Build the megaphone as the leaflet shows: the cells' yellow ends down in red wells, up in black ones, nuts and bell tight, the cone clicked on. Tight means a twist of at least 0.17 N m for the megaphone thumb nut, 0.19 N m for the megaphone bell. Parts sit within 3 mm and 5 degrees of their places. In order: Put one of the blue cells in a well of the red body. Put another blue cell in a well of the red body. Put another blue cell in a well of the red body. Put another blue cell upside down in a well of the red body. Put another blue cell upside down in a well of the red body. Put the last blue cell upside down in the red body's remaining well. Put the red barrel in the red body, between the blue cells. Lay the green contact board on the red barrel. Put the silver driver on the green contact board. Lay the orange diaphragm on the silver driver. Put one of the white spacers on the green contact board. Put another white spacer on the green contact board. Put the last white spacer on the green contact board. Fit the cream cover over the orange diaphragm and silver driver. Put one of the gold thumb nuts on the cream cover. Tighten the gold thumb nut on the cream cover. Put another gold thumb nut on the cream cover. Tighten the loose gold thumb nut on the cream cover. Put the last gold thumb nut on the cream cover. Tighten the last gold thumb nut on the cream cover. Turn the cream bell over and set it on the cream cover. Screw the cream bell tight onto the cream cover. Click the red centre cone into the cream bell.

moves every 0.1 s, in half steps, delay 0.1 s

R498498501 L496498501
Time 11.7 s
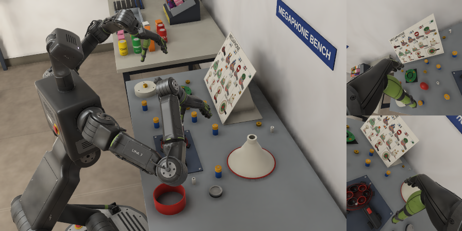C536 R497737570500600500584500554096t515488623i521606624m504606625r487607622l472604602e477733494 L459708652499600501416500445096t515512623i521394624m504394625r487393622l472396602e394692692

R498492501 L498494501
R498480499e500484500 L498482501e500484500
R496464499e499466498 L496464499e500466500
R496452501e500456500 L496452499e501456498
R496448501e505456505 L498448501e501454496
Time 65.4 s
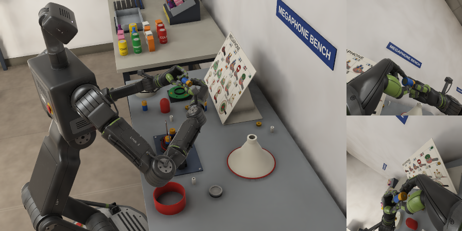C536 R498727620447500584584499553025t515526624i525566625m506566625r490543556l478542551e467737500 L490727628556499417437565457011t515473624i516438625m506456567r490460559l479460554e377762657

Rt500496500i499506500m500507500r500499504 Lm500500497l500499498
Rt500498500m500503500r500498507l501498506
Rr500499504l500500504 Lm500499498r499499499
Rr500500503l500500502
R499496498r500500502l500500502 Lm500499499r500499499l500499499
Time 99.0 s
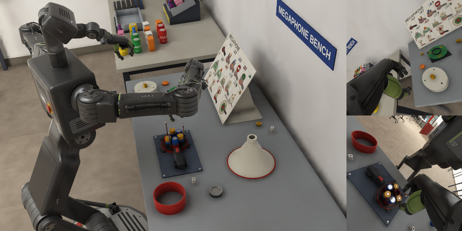C536 R482755600500600502413501451016t515525624i515569625m506543574r490540566l478539559e492697542 L417740718518598508410520462035t515479624i524428625m506428625r490459566l479461560e310691696

Rt499482502i501516502m499505524
Rt500473501i504526501m498530545
Rt500472498i506524498m499552541
Rt501480496i506519496m500554523
Rt500490497i505509497m503534505
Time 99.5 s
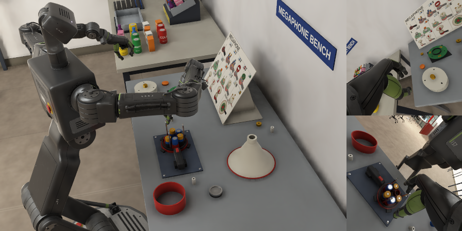C536 R482755600500600502413501451088t515492624i521599626m504591625r490540566l478539559e492697542 L417740718518598508410520462035t515479624i524428625m506428625r490459566l479461560e310691696

Rm502515500
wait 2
Rm500501500
hold
R499496498t500506502i500499500m500497500
R491490512500514500500t500518502i500491500m500488500
R479484530500530500500
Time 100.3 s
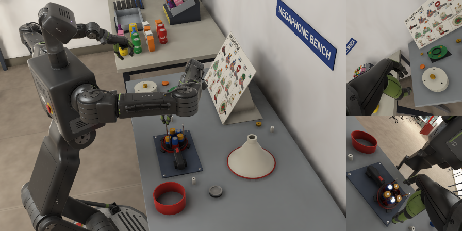C536 R482754600500600502412501452095t515491624i524599626m506604625r490540566l478539559e492697543 L417740718518598508410520462035t515479624i524428625m506428625r490459566l479461560e310691696

R468486549500546500500i500494499m500488500
R458492563500560500500t500509499i500493499m500488500
R454494568500568500500t500511500i500491500m500488500e499500510
R452496568500568500500t500505500i500490500m500488500
R452498570502568501500t500504500i500491500m500495500
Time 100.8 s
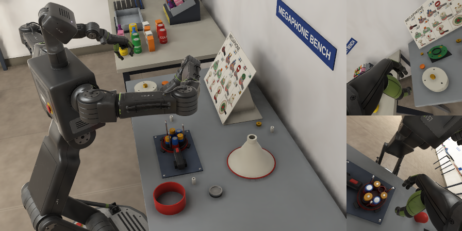C536 R472752616500600501400500502056t515513625i524585626m506583626r490540566l478539559e491698546 L417740718518598508410520461035t515479624i524428625m506428625r490459566l479461560e310691696

R452498570502568501500t500502500i500496500m500495500
R454498570502568501500i500496500e499494512
R454500570502568501500e498480522
R453502572502570501500t501507499i500495499m500496499r500500498l501500499
R454504570500568500500t500502500i500500499m500500499r499500500l501500501
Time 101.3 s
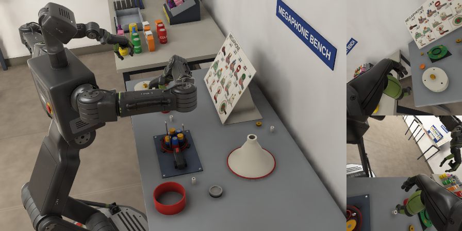C536 R459752636500600501420500561046t515516625i523577626m506577625r490540566l478539559e491695551 L417740718518598508410520462035t515479624i524428625m506428625r490459566l479461560e310691696

R455504567500564500500i500501500m500501500r500500501
R458504561502560499500r500500501l500500501
R460506557502558499500t500499500
R460510555502556499500e476476566
R462516556502554499500e476522564
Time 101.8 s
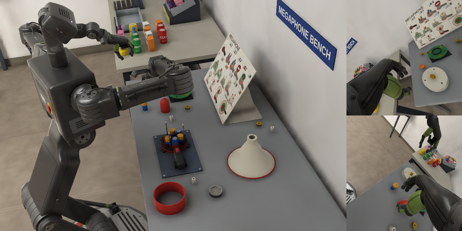C536 R448754654499600500467500594045t515517625i524577626m506577625r490540566l479539560e486685566 L417740718518598508410520462035t515479624i524428625m506428625r490459566l479461560e310691696

R463536558500556500500e473560569
R464558556500556500500e462574572
R475566537502538499500e467564553
R489558516503516497500
R498540499
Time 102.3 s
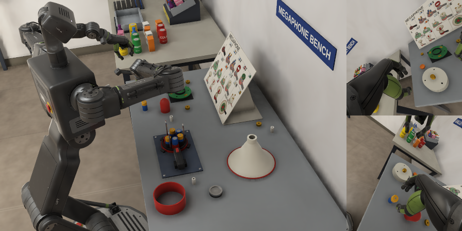C536 R439767667499600500508500600045t515517625i524577626m506577625r490540566l479539560e479701580 L417740718518598508410520461035t515479624i524428625m506428625r490459566l479461560e311691696

R501510498502502499500
hold
hold
R499498498
hold
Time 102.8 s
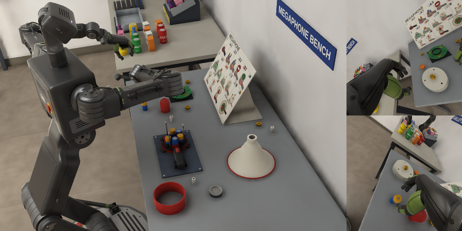C536 R439770667499600501509499600045t515517625i524577626m506577625r490540566l479539560e478702580 L417740718518598508410520462035t515479624i524428625m506428625r490459566l479461560e310691696

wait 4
R501498496
hold
hold
hold
R499514496t500505500i500495500m500495500
R499530496500498500500
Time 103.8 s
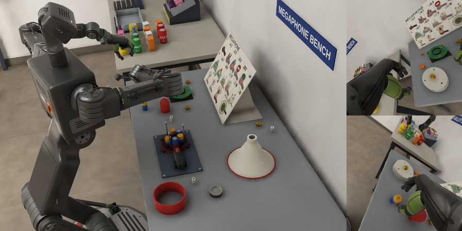C536 R439771667500600501509499600045t515517625i524577626m506577625r490540566l479539560e478703580 L417740718518598508410520462035t515479624i524428625m506428625r490459566l479461560e310691696

R499534496t500505500i500495500m500495500
R499530496500500500500t500505500i500495500m500495500
R499518498t500504500i500495500m500495500
Rt500504500i500494500m500495500
Rt500505500i500494500m500495500
